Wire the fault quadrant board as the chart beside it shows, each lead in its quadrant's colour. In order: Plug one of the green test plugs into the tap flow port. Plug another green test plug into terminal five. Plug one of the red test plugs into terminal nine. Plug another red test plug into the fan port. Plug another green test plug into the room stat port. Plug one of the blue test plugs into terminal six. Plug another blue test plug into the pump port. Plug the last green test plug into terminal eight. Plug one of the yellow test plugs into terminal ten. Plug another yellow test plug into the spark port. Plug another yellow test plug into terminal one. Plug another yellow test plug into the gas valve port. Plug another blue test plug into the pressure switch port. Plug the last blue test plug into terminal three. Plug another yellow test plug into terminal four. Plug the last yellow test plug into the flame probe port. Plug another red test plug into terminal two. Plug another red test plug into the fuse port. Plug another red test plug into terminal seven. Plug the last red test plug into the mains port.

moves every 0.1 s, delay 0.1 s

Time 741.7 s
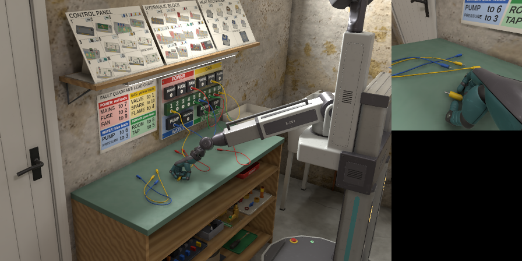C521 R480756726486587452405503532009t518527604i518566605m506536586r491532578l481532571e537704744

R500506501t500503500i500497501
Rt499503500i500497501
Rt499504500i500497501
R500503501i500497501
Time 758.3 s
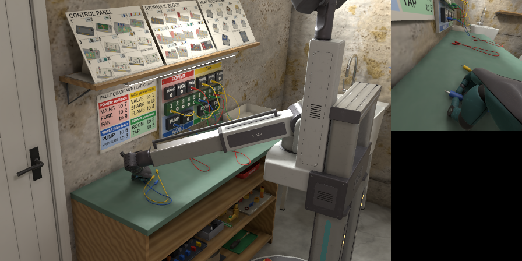C521 R428756729466587537578504563000t519535603i519557603m507536585r492531577l482532569e450706691

Rt501518489i503484488m500498496r500499496l502500496
R501499502t500514492i502487492m500499496r500499496l501499496
R501494502t500511494i502489494m500499496r500499496l501499496
R501484501501500500500t500509494i502491495m500499496r500499496l500499496
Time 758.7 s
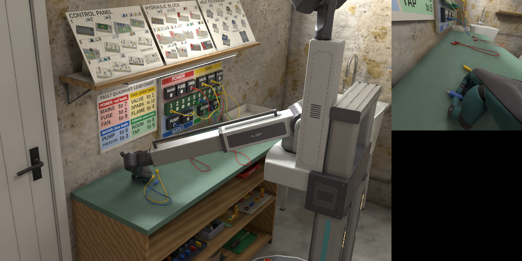C521 R429756729466587536578504563000t519536604i520557603m507533580r492530572l484531563e450706691

R501474499502500500500t500505497i500494497m500499496r500499496
R504465495506499502500t500503497i498496497m500499496r500499496
R507459491511498503500t501502497m500500497r500500496l500501499
R511457488515498504500t501503497i499495497l500501501
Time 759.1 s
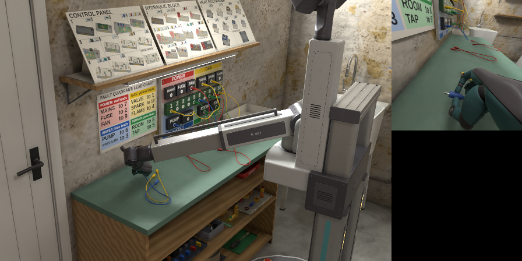C521 R429746728465585540577502564000t518536605i521558604m507532575r492529568l483530559e452698689

R512455487517498506500
R512455487517498506500i501494497m500500499r500500497l501500501
R512454487517498506500t500504497i501493497m500500498l501500499
R512454487517498506500t500505497i501493496r500500497
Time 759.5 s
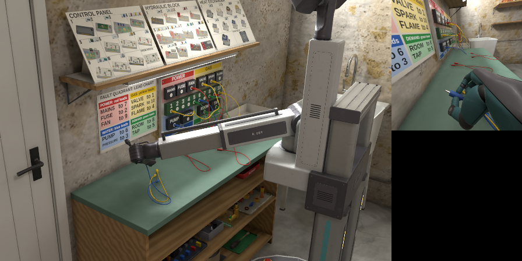C521 R434727724458571556575493565000t519536604i519558604m507532573r492529566l483531559e460690678

R512453488517498506500m500500498
R512453488516498506500
R511454489516498506500r499500498
R510453489515498506500
